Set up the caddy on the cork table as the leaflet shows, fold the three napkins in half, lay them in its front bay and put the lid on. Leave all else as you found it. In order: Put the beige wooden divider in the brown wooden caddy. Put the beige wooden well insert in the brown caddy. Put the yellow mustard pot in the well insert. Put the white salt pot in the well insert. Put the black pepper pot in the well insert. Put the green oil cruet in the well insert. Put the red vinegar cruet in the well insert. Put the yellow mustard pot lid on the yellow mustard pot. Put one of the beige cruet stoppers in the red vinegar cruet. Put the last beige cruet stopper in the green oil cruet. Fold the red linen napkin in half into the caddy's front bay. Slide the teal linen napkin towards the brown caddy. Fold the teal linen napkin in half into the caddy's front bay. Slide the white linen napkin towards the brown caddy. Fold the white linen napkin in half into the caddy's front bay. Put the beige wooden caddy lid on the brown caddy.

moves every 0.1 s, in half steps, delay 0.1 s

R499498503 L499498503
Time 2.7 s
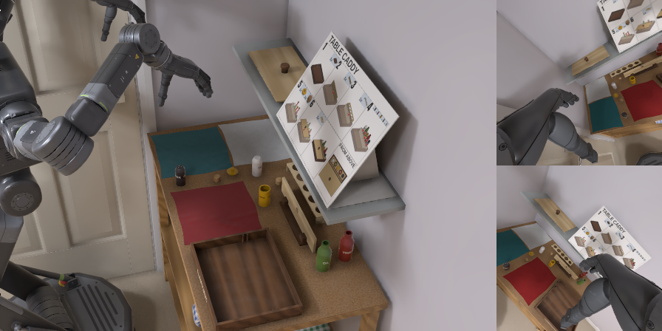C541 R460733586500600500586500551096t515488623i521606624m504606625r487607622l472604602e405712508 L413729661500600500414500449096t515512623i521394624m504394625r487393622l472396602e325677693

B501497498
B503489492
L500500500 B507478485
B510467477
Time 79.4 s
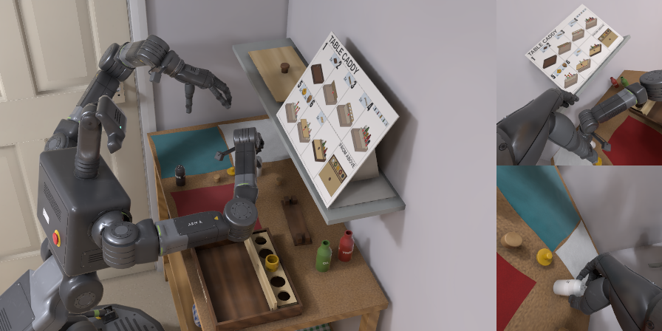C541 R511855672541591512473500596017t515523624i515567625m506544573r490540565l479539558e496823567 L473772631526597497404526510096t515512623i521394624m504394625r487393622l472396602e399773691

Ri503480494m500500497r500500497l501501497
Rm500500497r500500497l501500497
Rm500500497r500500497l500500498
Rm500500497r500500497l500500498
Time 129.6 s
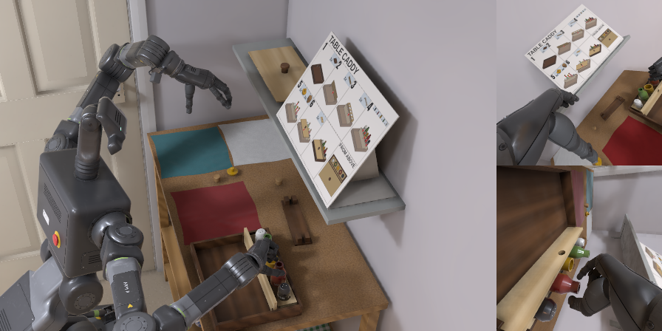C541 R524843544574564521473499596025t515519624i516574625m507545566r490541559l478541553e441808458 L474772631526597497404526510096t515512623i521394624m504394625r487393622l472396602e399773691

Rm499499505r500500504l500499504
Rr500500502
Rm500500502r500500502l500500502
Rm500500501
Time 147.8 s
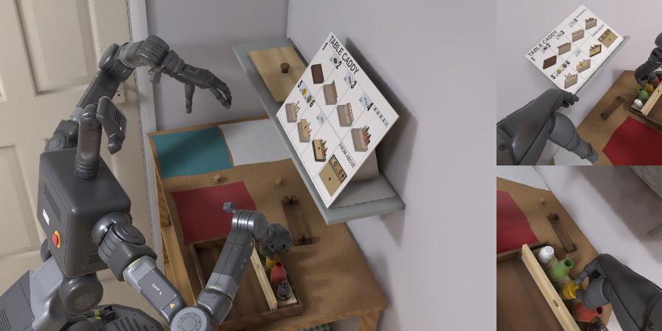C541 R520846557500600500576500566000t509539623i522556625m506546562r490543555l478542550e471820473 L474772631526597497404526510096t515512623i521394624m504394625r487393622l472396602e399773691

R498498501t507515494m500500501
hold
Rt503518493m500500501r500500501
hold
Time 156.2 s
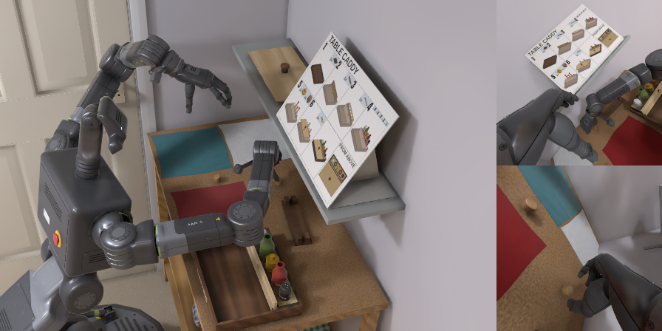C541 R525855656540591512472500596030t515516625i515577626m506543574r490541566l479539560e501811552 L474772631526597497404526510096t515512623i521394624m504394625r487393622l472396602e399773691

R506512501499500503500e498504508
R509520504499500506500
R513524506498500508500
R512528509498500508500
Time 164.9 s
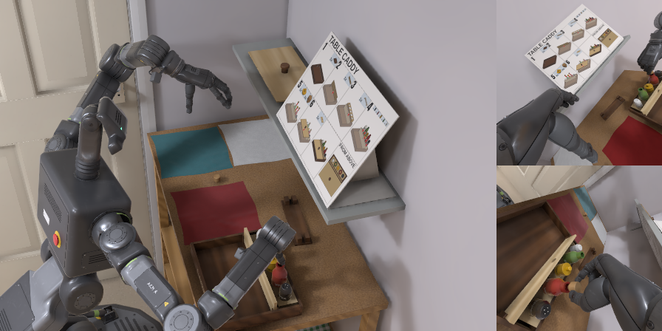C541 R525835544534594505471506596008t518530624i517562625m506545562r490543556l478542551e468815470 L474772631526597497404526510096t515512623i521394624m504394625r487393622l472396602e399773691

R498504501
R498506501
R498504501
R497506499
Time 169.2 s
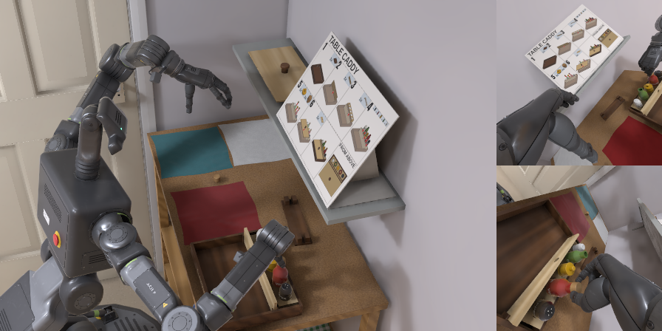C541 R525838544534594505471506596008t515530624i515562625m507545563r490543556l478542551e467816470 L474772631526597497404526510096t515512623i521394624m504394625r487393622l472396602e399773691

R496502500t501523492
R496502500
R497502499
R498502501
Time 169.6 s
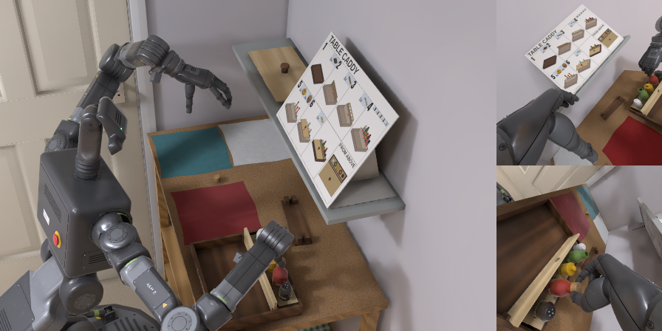C541 R525838544535594505471506596008t515530624i515562625m507545563r490543556l478542551e467816469 L474772631526597497404526510096t515512623i521394624m504394625r487393622l472396602e399773691

R498504501
R498498501
hold
hold
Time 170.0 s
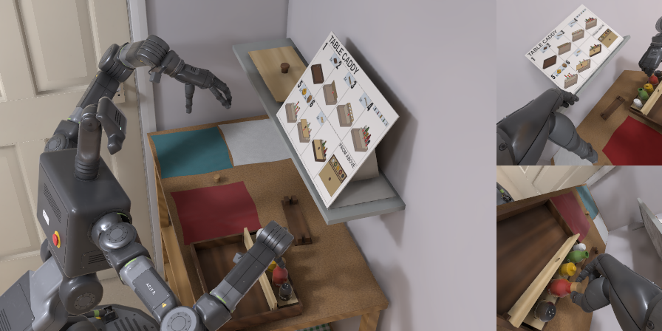C541 R525839544534594505471506596008t514530624i515562625m507545563r490543556l478542551e467816469 L474772631526597497404526510096t515512623i521394624m504394625r487393622l472396602e399773691

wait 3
R498498501t501513497i502487496
Rt500501500i500499500
Rt500499500i500501500
Rt500499500i500502500
Rt500499500i500502500
Rt500498500i500502500
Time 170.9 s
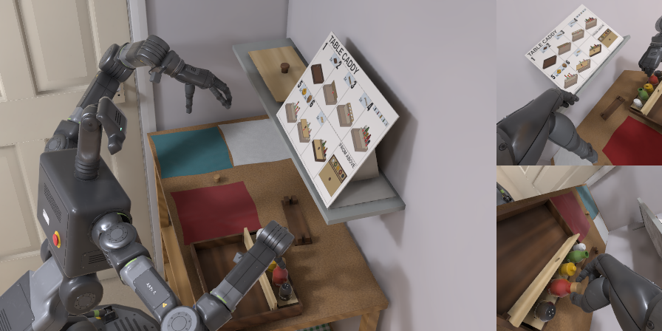C541 R525839544534594505471506596012t514527624i515564626m507545563r490543556l478542551e467816469 L474772631526597497404526510096t515512623i521394624m504394625r487393622l472396602e399773691

Rt501492500i500508500m500500502r500499502l500499501
Rt501489500i500511500m500497505r500500504l501498505
Rm500500506r500499503l500499504
Rt500496500m500500506r500498506l501498504
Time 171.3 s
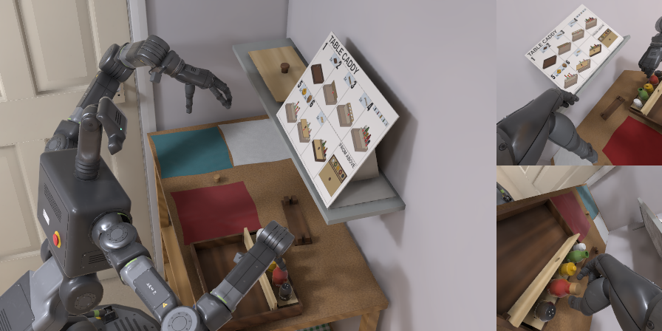C541 R525839544534594505471506596026t515518625i515575626m507544568r490542559l478540555e467816469 L474772631526597497404526510096t515512623i521394624m504394625r487393622l472396602e399773691

Rm500500506l501498503
Rr500500503l501499503
Rt500501500m500499503r500500502
Rr500500502l500500501
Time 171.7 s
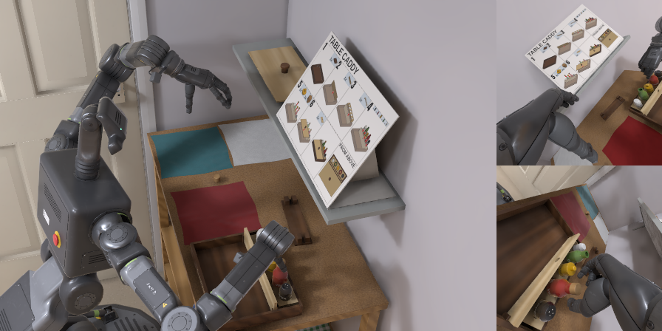C541 R525839544534594505471506596027t515517625i515576626m507543574r490541565l479539558e467816469 L474772631526597497404526510096t515512623i521394624m504394625r487393622l472396602e399773691

Rl500500501
Rl500500501
Rr500500501
R497494499
R496478500
R491458501
R481450519503502501500
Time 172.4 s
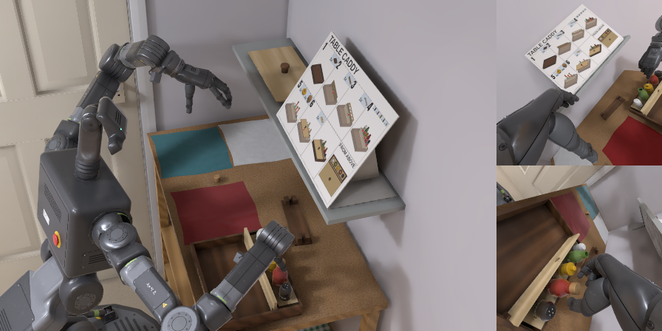C541 R525837544534594505471506596027t515518625i515576626m507543574r490540566l478539559e467815470 L474772631526597497404526510096t515512623i521394624m504394625r487393622l472396602e399773691

R470456542502504503500
R459470567503504505500
R455482582505504504500
R453492588505504504500
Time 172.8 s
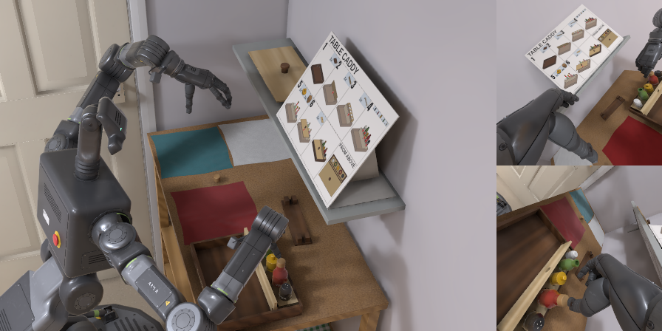C541 R519829553532594505473504596027t515518625i515576626m507543574r490540566l478539559e472814473 L474772631526597497404526510096t515512623i521394624m504394625r487393622l472396602e399773691

R452496589506506506500
R454506590503506505500
R459518589502504503500e538486538
R463526591500504504500
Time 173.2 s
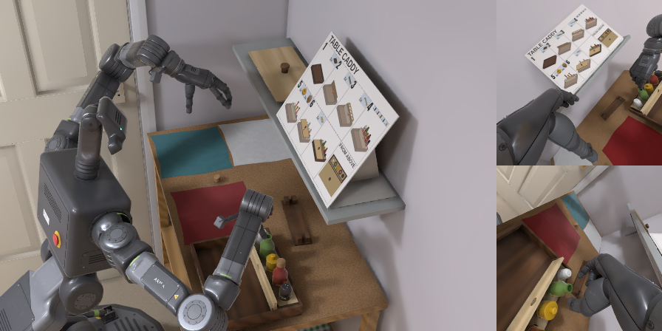C541 R510830570530595507477500597027t515518625i515576626m507543574r490540566l478539559e479812480 L474772631526597497404526510096t515512623i521394624m504394625r487393622l472396602e399773691

R463528591500504504500
R462530590500504504500
R462530590499504503500
R463528589499504503500e543488562
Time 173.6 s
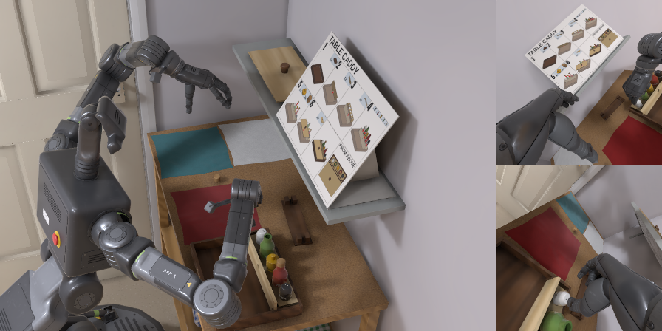C541 R503836588527596506479500598027t515518625i515576626m507543574r490540566l478539559e487811491 L474772631526597497404526510096t515512623i521394624m504394625r487393622l472396602e399773691

R463528589500504504500
R463528589500504504500
R464528590500504504500
R465524592499504503500
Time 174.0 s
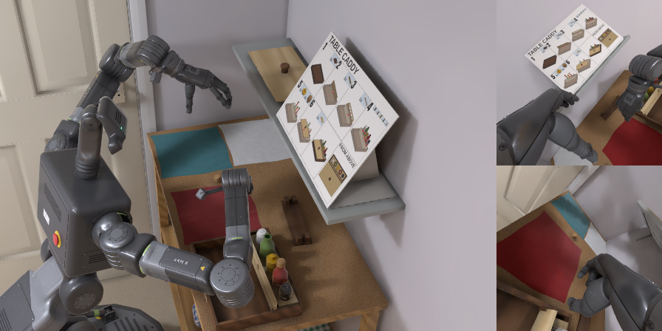C541 R497841603524597504482500598027t515518625i515576626m507543574r490540566l478539559e494809501 L474772631526597497404526510096t515512623i521394624m504394625r487393622l472396602e399773691

R465520592499504503500e531494596
R464520593499504503500e526490595
R465520592502504503500
R466520594502504503500
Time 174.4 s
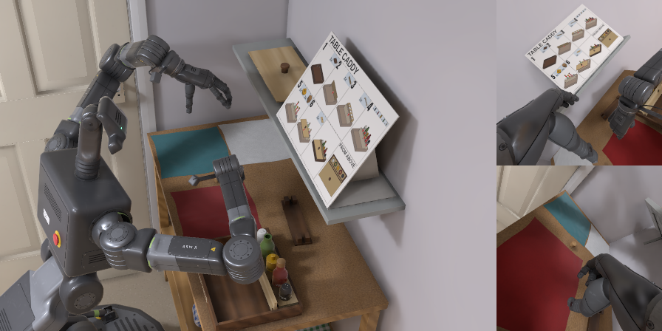C541 R490847623522598503485501599027t515518625i515576626m507543574r490540566l478539559e501807525 L474772631526597497404526510096t515512623i521394624m504394625r487393622l472396602e399773691

R468518593
R466520594499504503500
R466520594499504503500e497500601
R468520593500504504500e490502598
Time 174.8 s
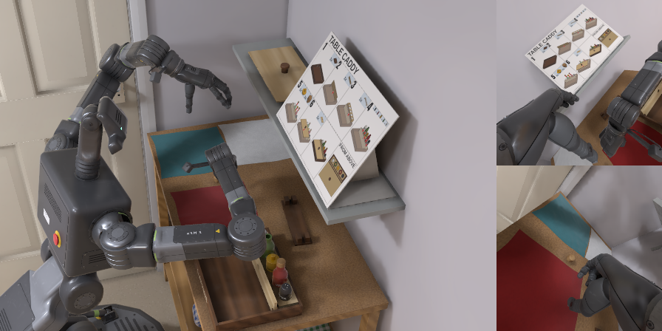C541 R483851641519598502488500599027t515518625i515576626m507543574r490540566l478539559e501808545 L474772631526597497404526510096t515512623i521394624m504394625r487393622l472396602e399773691

R469520590e486506591
R475532574501502502500
R484546554
R496546531
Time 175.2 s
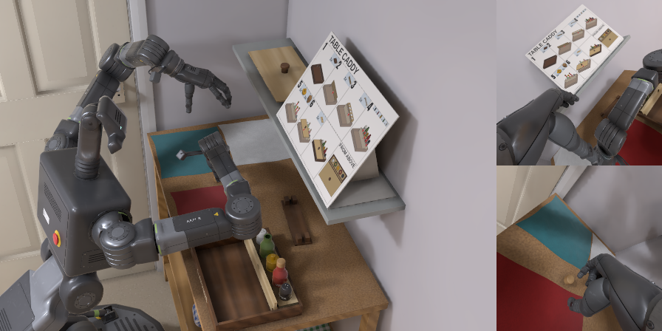C541 R478857657518598501489501599027t515518625i515576626m507543574r490540566l478539559e499810560 L473772631526597497404526510096t515512623i521394624m504394625r487393622l472396602e399773691

R499536517
R499520506 L498496497
R498506501
hold
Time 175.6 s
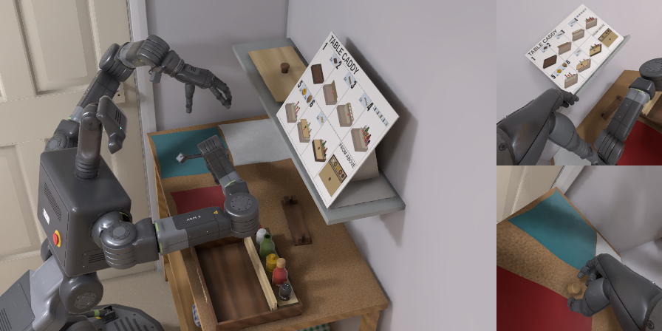C541 R478864661518598502489500599027t515518625i515576626m507543574r490540566l478539559e498814562 L473772631526597497404526510096t515512623i521394624m504394625r487393622l472396602e399773691

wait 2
R499498498
hold
R500498496
hold
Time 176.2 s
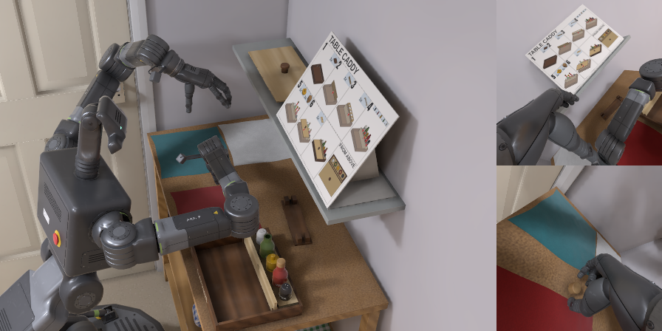C541 R478863661518598502489500599027t515518625i515576626m507543574r490540566l478539559e498814562 L473772631526597497404526510096t515512623i521394624m504394625r487393622l472396602e399773691

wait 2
Rt500503500i500497500
Rt500505500i500494500
Rt500505500
Rt500505500i500494500
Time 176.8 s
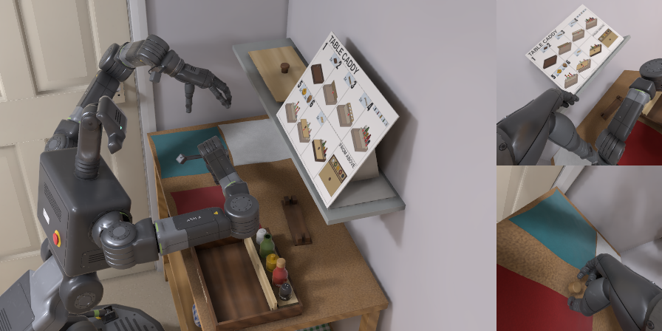C541 R478863661518598502489500599023t515520625i515573626m507543574r490540566l478539559e498814562 L473772631526597497404526510096t515512623i521394624m504394625r487393622l472396602e399773691

Rt500504500i500494500
Rt500505500i500494500
Rt500505500i500494500
Rt500505500i500494500
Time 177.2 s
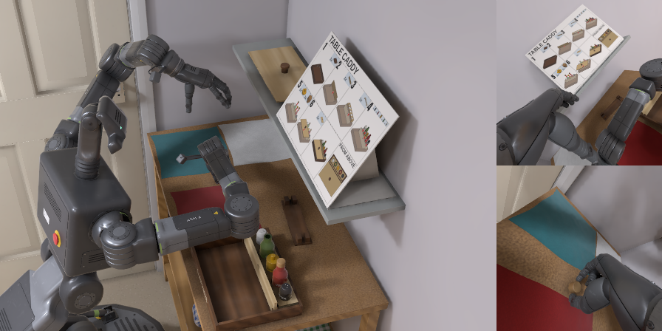C541 R478863661518598502489500599014t515525625i515566626m507543574r490540566l478539559e498814562 L473772631526597497404526510096t515512623i521394624m504394625r487393622l472396602e399773691

Rt500505500i501493500
Rt500507498i501492497r500500499
R499500498t501515495i502484494m500500497r500500497l501501498
Rt502524491i504477490
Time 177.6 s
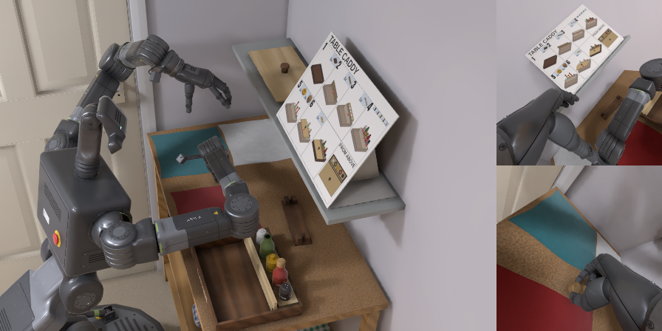C541 R478863661518598502489500599009t515528625i515562626m507543574r490540566l478539559e498814562 L473772631526597497404526510096t515512623i521394624m504394625r487393622l472396602e399773691

Ri504479491m500500497r500500497l501501497
Ri504478491m500500497r500500497
Ri503477491m500500497l500500498
Rm500500497r500500497l500500498
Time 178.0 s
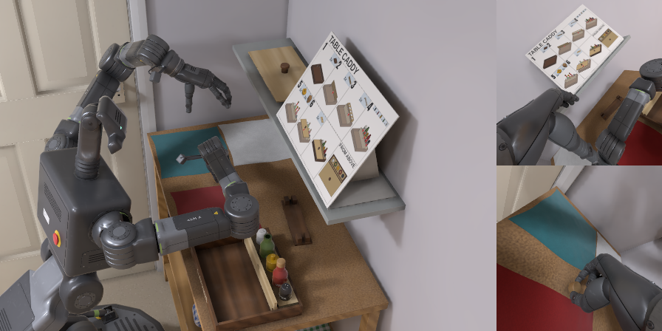C541 R478864661518598502489500599008t515530624i517562625m507544570r490541562l479540556e498814562 L473772631526597497404526510096t515512623i521394624m504394625r487393622l472396602e399773691

hold
Rm500500497r500501497l500501498
R499490498
R501474494m500500497r500501497l500501498
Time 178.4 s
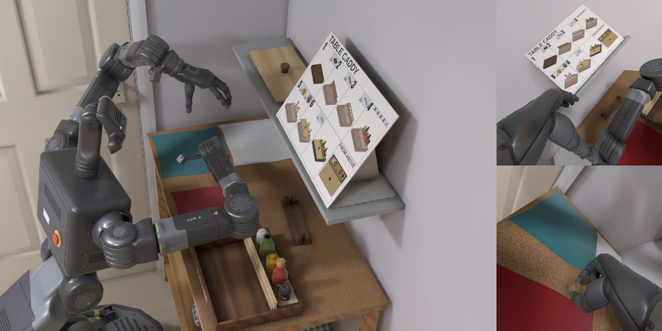C541 R478864661518598502489500599008t515530624i515562626m507544567r490541559l479540553e498814562 L473772631526597497404526510096t515512623i521394624m504394625r487393622l472396602e399773691

R505456485
R510448470m500501498r500501498l500501498
R515454453e509474454
R523464434e512480436
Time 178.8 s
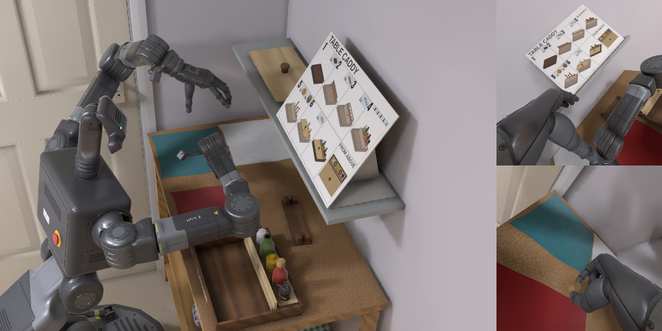C541 R479856657518598502489500599008t515530624i515562626m507544564r490542556l478542551e499809557 L473772631526597497404526510096t515512623i521394624m504394625r487393622l472396602e399773691

R527476422e512486424
R528480419
R528482419
R528482419
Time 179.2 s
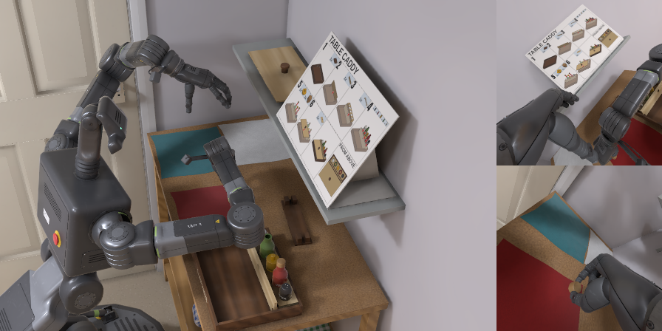C541 R485851643518598502489500599008t515530624i515562626m507545564r490542556l478542551e502808541 L473772631526597497404526510096t515512623i521394624m504394625r487393622l472396602e399773691

R529480421
R530476423
R531470424500498500500
R530462427500496500500
